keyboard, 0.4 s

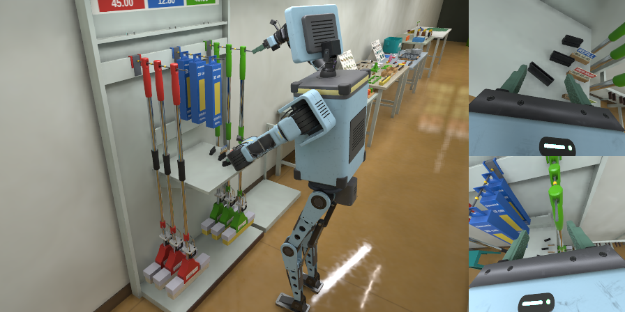R 127 328 1840, -75 52 39, 47 0 88, 76. L -10 897 1716, -69 57 44, 46 -12 88, 76. Base. Camera 961, 0 46 89, 100 0 0

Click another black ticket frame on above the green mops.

L> a10 i1 e15 j6
